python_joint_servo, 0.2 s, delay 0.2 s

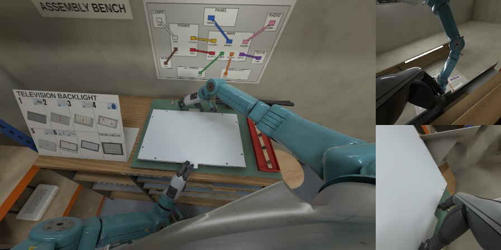R joints 52 27 -46 57 69 -49 -61, 622 -230 57, 26 -14 -95, 46 89 0, 96, tips 15 -12 123, 21 101 126, 4 107 125. L joints 37 8 -118 68 -101 -76 145, 321 -110 52, 63 -73 -27, -17 20 -96, 0, tips 15 -41 124, 22 -53 125, 3 -54 125. Torso joints 384. Base. Head -20 52. Camera 115 -26 613, 58 -21 -79, -34 -94 0
right.servo_j([0.903, 0.475, -0.802, 0.989, 1.207, -0.860, -1.056])
right.gripper.move(0.096)
right.move_thumb(0.015, -0.012, 0.123)
right.move_index(0.021, 0.101, 0.126)
right.move_middle(0.004, 0.107, 0.125)
left.servo_j([0.647, 0.148, -2.052, 1.180, -1.766, -1.331, 2.527])
left.gripper.move(0.000)
left.move_thumb(0.015, -0.041, 0.124)
left.move_index(0.022, -0.053, 0.125)
left.move_middle(0.003, -0.054, 0.125)
torso.move(0.384)
base.move(0.000, 0.000, 0.000)
head.move(-0.348, 0.906)

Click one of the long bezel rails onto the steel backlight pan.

right.servo_j([0.915, 0.448, -0.806, 0.952, 1.204, -0.852, -1.070])
right.move_index(0.021, 0.106, 0.124)
left.servo_j([0.648, 0.151, -2.052, 1.184, -1.764, -1.329, 2.527])
left.move_thumb(0.018, -0.068, 0.111)
left.move_index(0.020, -0.036, 0.117)
left.move_middle(0.004, -0.047, 0.122)
head.move(-0.346, 0.906)
